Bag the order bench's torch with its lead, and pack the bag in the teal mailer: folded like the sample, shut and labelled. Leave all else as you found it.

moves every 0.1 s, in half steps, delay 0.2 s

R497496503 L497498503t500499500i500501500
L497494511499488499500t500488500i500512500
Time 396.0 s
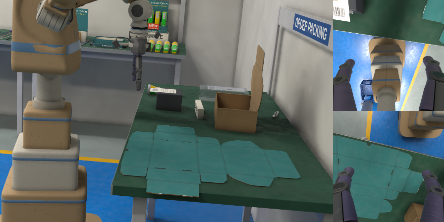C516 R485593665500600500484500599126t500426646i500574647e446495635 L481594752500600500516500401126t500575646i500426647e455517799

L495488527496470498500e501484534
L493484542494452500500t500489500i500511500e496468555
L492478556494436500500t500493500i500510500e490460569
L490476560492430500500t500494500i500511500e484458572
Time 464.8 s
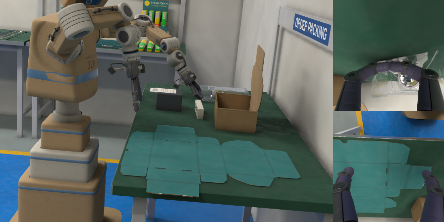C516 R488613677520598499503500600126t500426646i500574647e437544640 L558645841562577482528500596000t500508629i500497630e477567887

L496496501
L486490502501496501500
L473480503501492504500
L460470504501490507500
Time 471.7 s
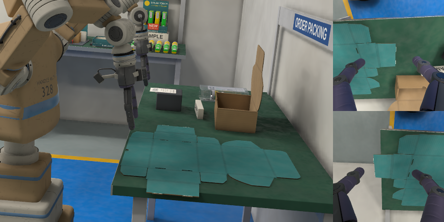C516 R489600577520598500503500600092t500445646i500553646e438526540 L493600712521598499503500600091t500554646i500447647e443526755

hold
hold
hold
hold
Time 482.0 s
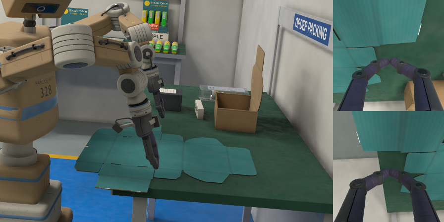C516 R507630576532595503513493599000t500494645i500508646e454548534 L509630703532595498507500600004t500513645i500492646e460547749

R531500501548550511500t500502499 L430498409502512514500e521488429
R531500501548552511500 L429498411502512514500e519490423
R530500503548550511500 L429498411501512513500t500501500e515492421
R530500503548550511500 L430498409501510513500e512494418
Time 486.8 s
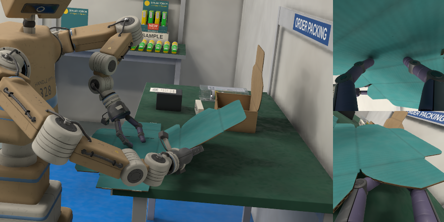C516 R534627604548504588572441464000t500495646i500508647e448600526 L489642655559571462554500584054t500536646i500465647e473557717

R461458525484468453500i500496498
R457460521479470454500
R452462519475474455500e514442495
R448466515472476455500 L496508501
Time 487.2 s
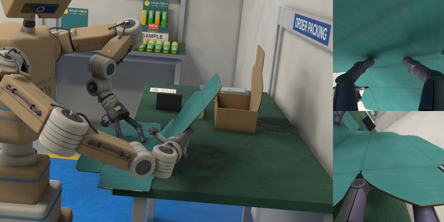C516 R526619608526501596551415487000t500495646i500508646e451596527 L489642655561568461554500584054t500536646i500465646e473559716

R446472509471478453500
R440476506471480453500t500503498i500495498
R436482504472484452500t500508496i500489495 Li500498501
R430488504474488448500t500511495i500484493
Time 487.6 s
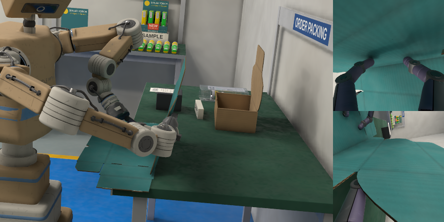C516 R515613611512514598518402512000t500494646i500508646e452582524 L489642655561568460554500584054t500536646i500465646e473559717

R428496507478490447500
R425504507481492444500
R428512507484492444500i500485493
R429520505485492446500t500511495i500484493e456514470 Le501508501
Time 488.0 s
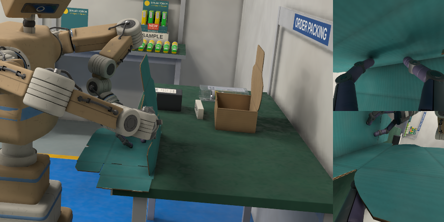C516 R500612611513526596478407529000t500495645i500507646e445571517 L489642655561568460554500584054t500536646i500465646e473559717

R436524504487494450500e457522471 Lt500500499
R449522503489496458500
R463518504493498471500
R480510502496498487500 Lt500499500
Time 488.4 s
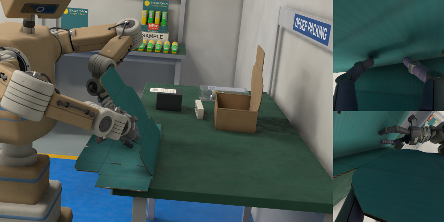C516 R487616612520530593443426536000t500495646i500507646e435572510 L489642655561568460555500584055t500537646i500465647e473559717

Ri500485492
hold
hold
R511494500502500514500
R530486497506502530500
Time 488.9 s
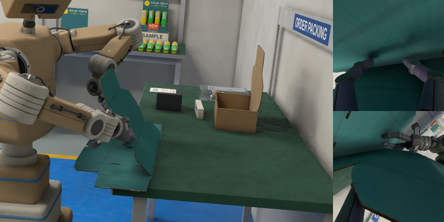C516 R484618612522530593436432537000t500495646i500506646e432573509 L489642655561568460555500584055t500536646i500464647e473559717

R550476495511504542500
R564472493515506552500
R567474487515506554500
R566478480516506556500 L499508501503498503500
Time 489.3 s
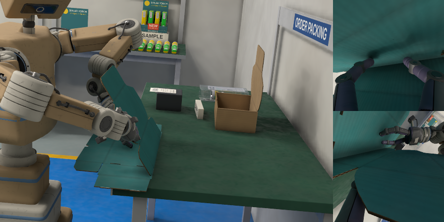C516 R490615611518530594451420535000t500496646i500507646e436572511 L489642655561568460555500584055t500536646i500465647e473559717

R563488472519508553500 L499508501504496507500
R564498460520510552500 L497506500507494513500
R563506450518514552500 L497506500509492519500t500500501
R560508445511518550500 L497506500510490523500
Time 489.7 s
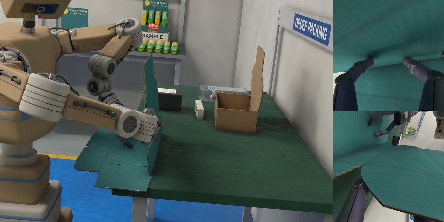C516 R504612607510524597490404525000t500496646i500507646e444574516 L489642655560570461554501584055t500536646i500464647e473559717

R552508433492524545500 L496506501512490525500i500499500
R539510424473528538500 L496508501510490526500
R515510424462528530500e486432491 L494508503509488524500e497492494
R490510433457522521500 L494508503509488524500i500501500e499492493
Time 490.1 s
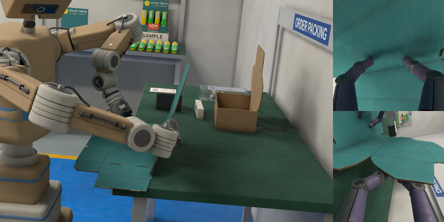C516 R518614594515523596529406518000t500496646i500507646e447579519 L490642655552580470548501587055t500535646i500463647e472554715

R447506460460508501500 L494508503507488526500t500501501
R406504489465494486500t500508496i500488494 L494508503507490526500t500502501
R387504501467488479500t500502499i500496498e420490457 L493508501507490526500
R384504504470484476500i500497499 L496508501507488526500
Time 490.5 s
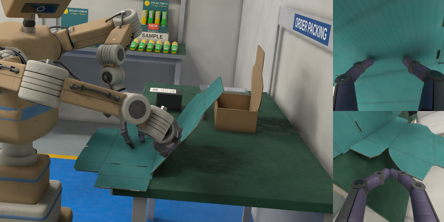C516 R516617580524551583544419537000t500496646i500507646e440565514 L490642655541589480541501591054t500535646i500463647e471550713

R382506505479482468500i500497498 L496508501507488526500
R384512504488480460500t500502498 L496508501507488526500
R390520501502476449500 L496508501507488526500t500502500
R402524500518474443500 L496508501508490523500i500501500
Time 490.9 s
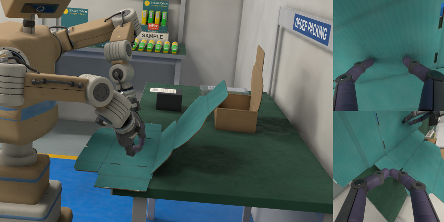C516 R492619579528562573525422557000t500495646i500508647e420566504 L490642655527596489534501594055t500536646i500464647e471550710

R409526502528472439500t500502499e381560503 L497508503506490521500
R416524501531472439500e416520509 L497508503505492517500
R418526499531474439500e463492504 L496506504504496510500
R422528498531476439500e511486498 L496506504
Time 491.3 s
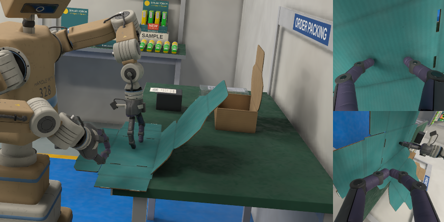C516 R470624579536541584481415549000t500495645i500508646e392582502 L490642654511599496527500596055t500537646i500465646e471551706

R432524497526478446500e546488491
R448518499519482458500e561498493
R470506503512490478500 Lt500500501i500500501
R489500502
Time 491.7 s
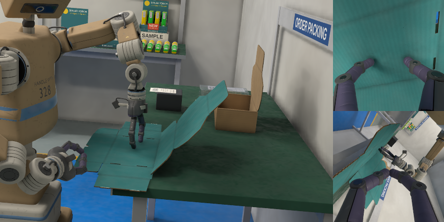C516 R454629578529506595439425524000t500494645i500508646e391580502 L490642654507600498526500597055t500537646i500465646e471552704

hold
hold
Lt500499500
hold
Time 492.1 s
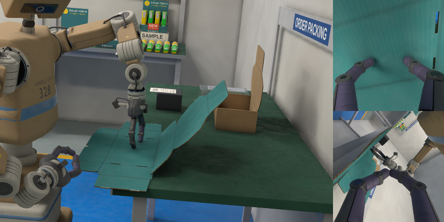C516 R450630578525498597431430517000t500494645i500508646e396580501 L490642654507600498526500597055t500537647i500465646e471551704

R500496503
R501496504
hold
R497496503
hold
Lt500499499
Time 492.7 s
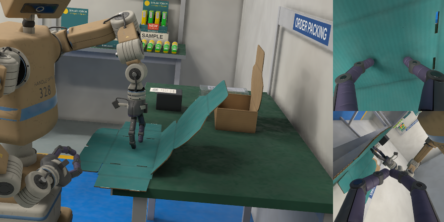C516 R450630579525498597431430517000t500494645i500508646e396580501 L490642654507600498526500597055t500536646i500464646e471552704

R498506504498500489500
R500520506497500473500i500497499
R500534508496500455500e575530507
R498548510497500438500e579558515
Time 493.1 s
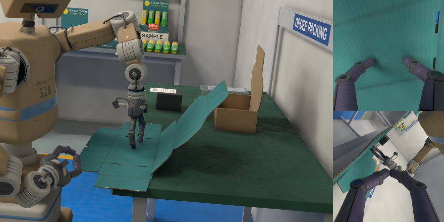C516 R450631579525498597429432517000t500494645i500508646e397581501 L490642654507600498526500597055t500536646i500465646e471552704

R497554514496502430500e564578523
R496554517497502429500e543586529
R499552528497502432500 Li500499501
R498546545497502440500 Lt500499501
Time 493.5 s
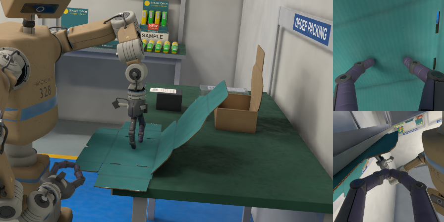C516 R450641581522490597407468518000t500494645i500508646e412591504 L490642654507600497526501597054t500536645i500465646e471552705

R502532564497502459500
R502514579498500480500
R503500589499500496500e529514520 Li500499501
R505496591e521514516
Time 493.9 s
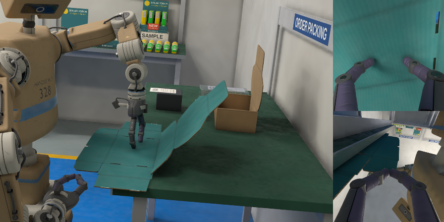C516 R450651590517482597402510519000t500494645i500508646e420607511 L490642654507600497526501597054t500536646i500465646e471552705

R502494588498500507500e519516518 Lt500501500
R501490581498500515500
R499482561499500528500
R497472532502500544500
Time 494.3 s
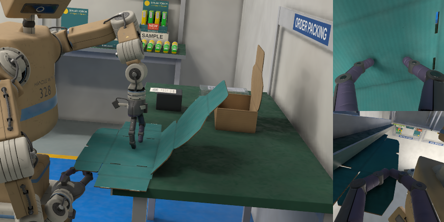C516 R451651609517482597402511519000t500494645i500508646e425611516 L490642654507600498526500597054t500535646i500464646e471552704

R497466508502500552500
R499462501502500558500t500504499i500494498
R503462500503500557500t500507497i500489495
R508462500505500555500t500509496i500487494 Li500499502
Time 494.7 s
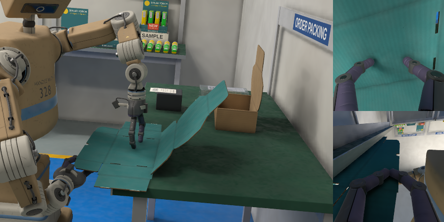C516 R451646617522487597404482519000t500495645i500508646e426609515 L490642654507600498526501597054t500536646i500465646e471552704

R511462500503498557500t500510495i500485493
R514462501503500557500i500484493e498462483
R517464501503500557500t500510495
R523466501502500558500t500511495 Li500498501
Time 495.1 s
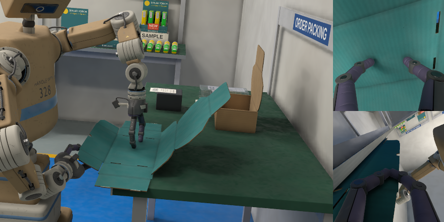C516 R452640617525495597420443518000t500496645i500507646e423602510 L490641654507600497526501597054t500536646i500465647e471551705

R525470501500502557500
R527472500500502557500
R530474500499502555500
R533478500498502557500t500511495
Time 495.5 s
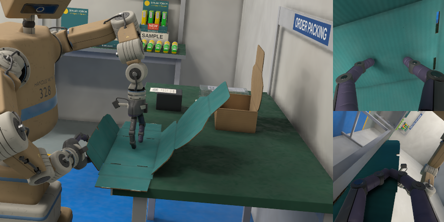C516 R457634617526506596452414518000t500496645i500507646e422594507 L490642654507600497526501597054t500536646i500465647e471552705

R534484501496500558500 Li500498501
R535486500495500556500
R537490499495500556500e531478510
R538496500496500558500e538478512
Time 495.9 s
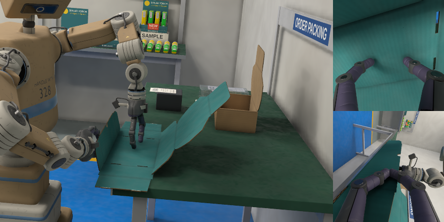C516 R463630616522517596492402520000t500496645i500507646e423589506 L490642654507600497526501597054t500536646i500465647e471552705

R538502500496500558500e543484517
R538504500496498558500e544488519 Lt500501501
R535504500496498552500e544492522 Li500497501
R530504500497500544500
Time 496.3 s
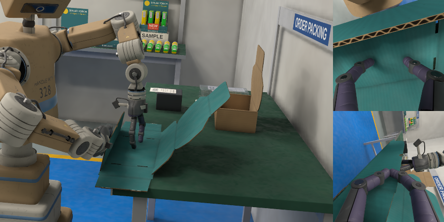C516 R470629616512527595533408522000t500496645i500507646e430584508 L490642654507600497526501597054t500536646i500465647e471552705

R520502501499500528500
R511500500499500514500 Lt500502500
hold
R501498501
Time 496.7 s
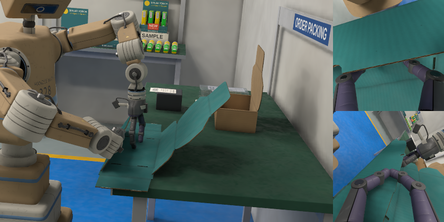C516 R475630616501531595559423524000t500496646i500507646e437583512 L490642654507600498526500597054t500536647i500465647e471552704

hold
R496498501500500489500
R484496501500502470500
R472494502502502452500
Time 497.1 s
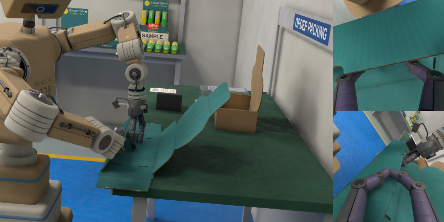C516 R475630616501531595560424524000t500496646i500507646e437583512 L490642654507600497526501597054t500536646i500465647e471552704

R460494504503502435500 Li500497500
R456496502503502427500
R455500498505502425500
R455506492506500424500 Lt500502500
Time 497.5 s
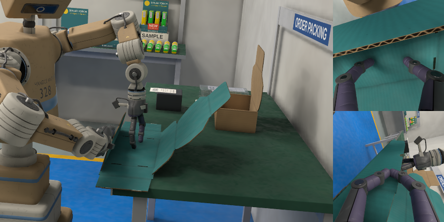C516 R469629616514527595527406522000t500496645i500507646e430585508 L490642654507600497526501597055t500536646i500465646e471552704

R455512487506498424500e471520495
R459514470500496429500
R464516440493496439500
R470514414487496450500 Li500498501
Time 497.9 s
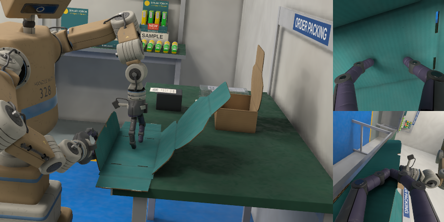C516 R460631613524512596473406519000t500496645i500507646e421589505 L490642654507600498526500597055t500536646i500464646e471552704

R475512398480494461500
R485508397478498476500 Li500498502
R495506409482506498500
R508502435486514523500 Li500497502
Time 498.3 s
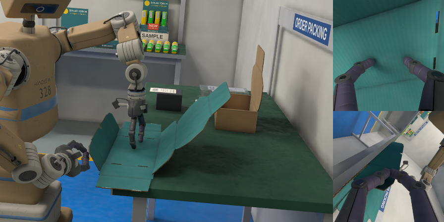C516 R454635594526514596442423527000t500496645i500507646e405583501 L490642654507600498526500597055t500536646i500465646e471552704

R524496470494524549500
R533494497500530562500t500508497i500488495
R537494504501532569500t500502499i500496498
R535492503501532569500
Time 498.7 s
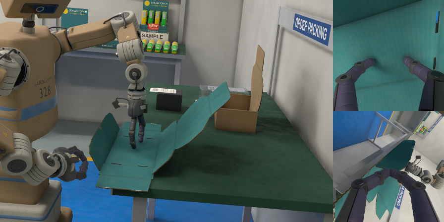C516 R457636582533529590466415540000t500496645i500507646e393576501 L490642654507600497526501597055t500537646i500465647e471552705

R535492503501534569500t500502498i500497498 Lt500501500
R535492503503534568500t500502498
R537492504503532568500
R537492504501534569500t500502499 Lt500500501
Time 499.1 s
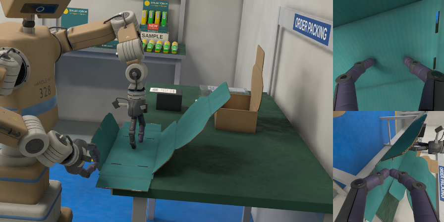C516 R466635582535546582522411540000t500495646i500508646e395576501 L490642654507600497526501597055t500537646i500465647e471552705

R537492504501534569500
R538494503503534568500
R538494503503534568500e580496510
R537492504501534569500
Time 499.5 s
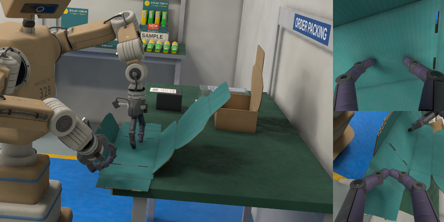C516 R474635582527561575571435527000t500495645i500508646e406577501 L490642654507600497526501597055t500536646i500464647e471552705

R538492503500532568500
R534494504500530562500
R528496504502526552500 Li500497501
R518496502501518534500
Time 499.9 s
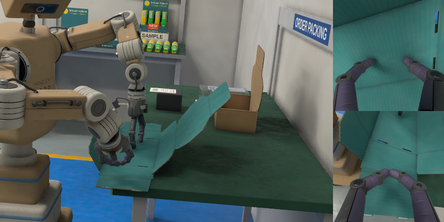C516 R482634582511570571598479505000t500495645i500508646e423576505 L490642654507600498526500597055t500536647i500464647e471552704

R507496502499508514500 Lt500500499
hold
hold
hold
